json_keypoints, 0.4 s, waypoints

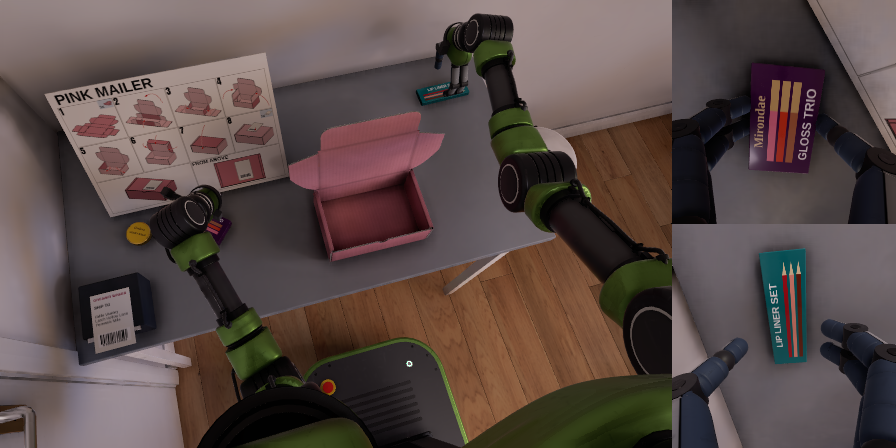R 784 -324 824, 0 0 -100, -100 -4 0, 67, tips 0 -42 146, 12 41 146, -12 41 146. L 565 331 780, 13 15 -98, 76 -65 0, 55, tips 0 36 145, 12 -36 147, -12 -36 146. Base. Camera 142 188 1770, 32 -14 -94, -27 -96 5
{"right": {"points": [783.5, -324.6, 943.9, 826.9, -322.6, 824.0, 740.4, -325.9, 823.9], "thumb": [0.0, -42.5, 145.6], "index": [11.5, 41.1, 146.4], "middle": [-11.5, 41.2, 146.4]}, "left": {"points": [548.7, 312.5, 897.9, 593.3, 306.9, 780.5, 536.2, 355.3, 780.4], "thumb": [0.0, 35.8, 145.1], "index": [11.5, -36.1, 146.5], "middle": [-11.5, -36.2, 146.4]}, "base": [0.0, 0.0, 0.000]}

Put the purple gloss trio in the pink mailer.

{"right": {"points": [783.5, -324.7, 943.9, 827.0, -322.7, 823.9, 740.3, -326.0, 823.8], "thumb": [0.0, -42.7, 145.6], "index": [11.5, 41.4, 146.4], "middle": [-11.5, 41.5, 146.2]}, "left": {"points": [542.6, 303.9, 942.4, 581.5, 303.1, 825.0, 535.9, 341.9, 824.9], "thumb": [0.0, 23.3, 142.5], "index": [11.5, -24.2, 144.5], "middle": [-11.5, -24.2, 144.4]}, "base": [0.1, 0.0, 0.000]}
